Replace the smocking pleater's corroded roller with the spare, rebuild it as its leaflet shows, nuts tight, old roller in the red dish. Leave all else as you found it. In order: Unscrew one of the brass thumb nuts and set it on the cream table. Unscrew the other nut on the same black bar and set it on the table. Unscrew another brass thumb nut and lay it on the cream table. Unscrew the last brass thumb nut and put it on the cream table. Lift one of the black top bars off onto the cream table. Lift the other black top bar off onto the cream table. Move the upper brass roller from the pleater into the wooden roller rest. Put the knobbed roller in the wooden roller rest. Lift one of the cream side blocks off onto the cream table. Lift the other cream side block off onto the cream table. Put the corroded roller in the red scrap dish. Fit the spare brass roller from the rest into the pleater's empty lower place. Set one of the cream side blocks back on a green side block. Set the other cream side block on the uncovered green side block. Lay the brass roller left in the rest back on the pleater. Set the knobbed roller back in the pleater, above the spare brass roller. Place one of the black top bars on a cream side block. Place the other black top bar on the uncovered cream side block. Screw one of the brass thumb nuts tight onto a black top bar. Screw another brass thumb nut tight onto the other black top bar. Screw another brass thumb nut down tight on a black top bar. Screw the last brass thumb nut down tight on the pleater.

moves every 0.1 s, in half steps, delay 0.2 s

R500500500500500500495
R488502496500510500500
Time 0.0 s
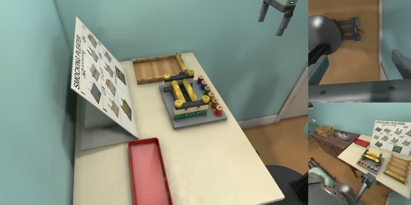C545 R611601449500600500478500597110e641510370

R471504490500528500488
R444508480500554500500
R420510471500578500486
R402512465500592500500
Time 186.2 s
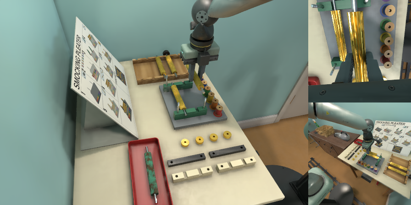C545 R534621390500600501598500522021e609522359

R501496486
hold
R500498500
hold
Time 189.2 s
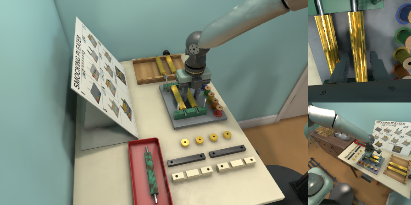C545 R532646396500600500598500522035e597531363

R500448500
R500440500
R502440499
R500442484500484500500
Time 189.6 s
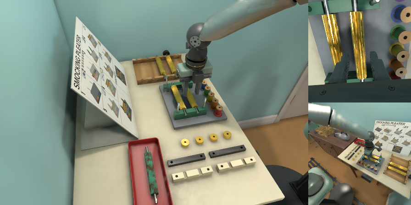C545 R532636396500600500598500522035e601527362

R495444461500458500500
R492460428500442500500
R491484398500436500500
R489500381500432500500
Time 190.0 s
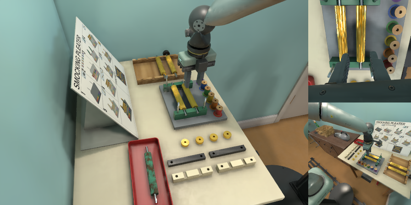C545 R531623387500600500588500547035e607523360

R490510378500432500500
R489520381499432498500
R490530382499434498500
R489538383500434500500
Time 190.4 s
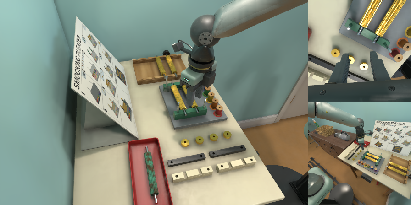C545 R529624364500600500559500581035e608522353

R490542385500432500500
R489542392500436500500
R492542400500442500500e470526481
R493534418498452501500e475522485
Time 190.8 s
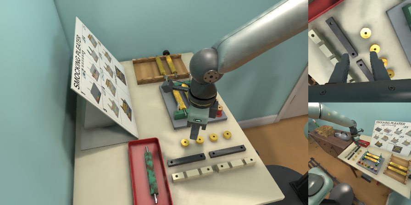C545 R527634336500600500505500600035e602526347

R495522445498468501500
R498512469500482500500
hold
hold
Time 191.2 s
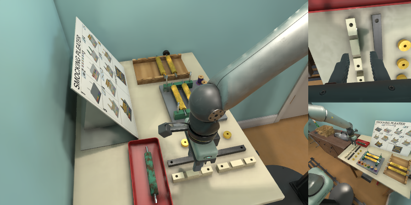C545 R526639323500600500480500598035e598530343

R500498500
hold
R500510500
R500528500
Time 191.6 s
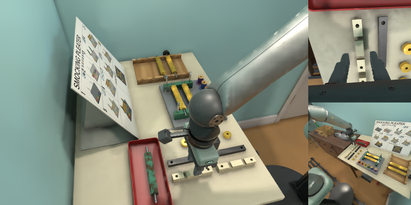C545 R526639322500600500478500598035e598530343

R500542500
R498548501
R499544503
R500530500
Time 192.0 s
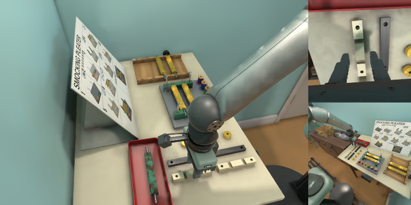C545 R526647322500600500478500598035e594534343

R500516500498500501489
R500506500
R501502502500500500500
hold
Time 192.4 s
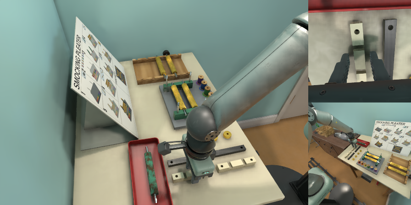C545 R525652322500600500478500598024e593535343

R500500500500500500476
hold
hold
hold
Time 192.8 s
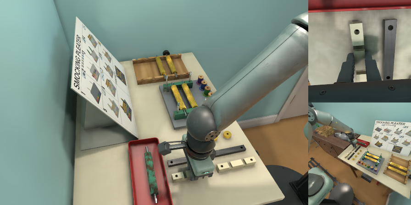C545 R526652322500600500478500598017e593535343

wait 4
R500502500
hold
hold
R500480500
R499458503
R500438523
R499432549
